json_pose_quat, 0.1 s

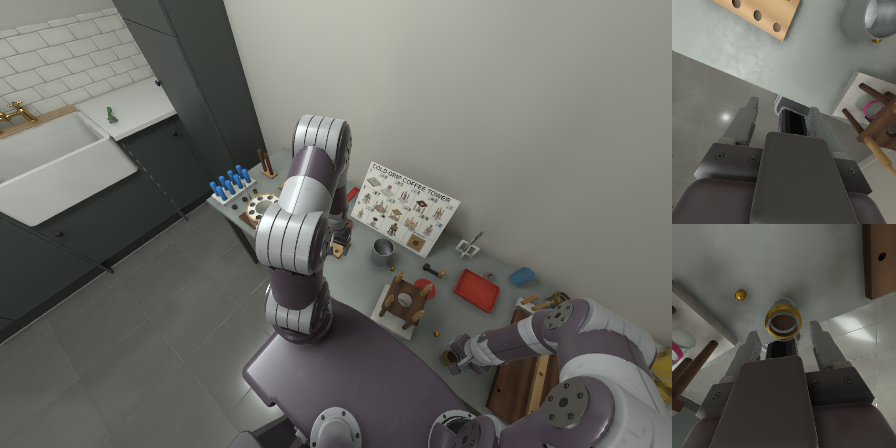R 309 -211 106, -1 0 -100, -22 -98 0, 70. L 319 305 246, 1 0 -100, 26 -97 0, 70. Base. Head 39 54. Camera -2 46 970, 45 36 -81, 63 -78 0
{"right": {"position": [0.309, -0.211, 0.106], "rotation": [0.001, 0.994, -0.111, -0.003], "gripper": 0.070}, "left": {"position": [0.319, 0.305, 0.246], "rotation": [0.002, -0.991, -0.132, -0.004], "gripper": 0.070}, "base": [0.000, 0.000, 0.000], "head": [0.676, 0.951]}

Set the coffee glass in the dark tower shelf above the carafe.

{"right": {"position": [0.310, -0.211, 0.084], "rotation": [0.000, 0.994, -0.111, -0.002]}, "left": {"rotation": [0.001, -0.991, -0.132, -0.004]}, "head": [0.674, 0.952]}
